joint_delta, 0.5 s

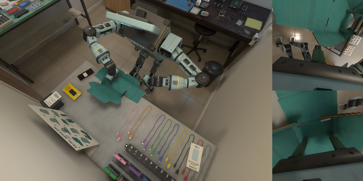R joints 137 14 -109 96 -76 73 -16, 488 -21 865, 0 1 -100, -100 -5 0, 75. L joints 101 79 -80 137 -71 46 -132, 360 175 877, 5 -74 -67, 3 -67 74, 0. Torso joints 340. Base. Camera 840 504 1883, -34 -27 -90, -61 79 -1

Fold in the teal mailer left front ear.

R491500493501490489503501 L519445525398551553460500 B500500500
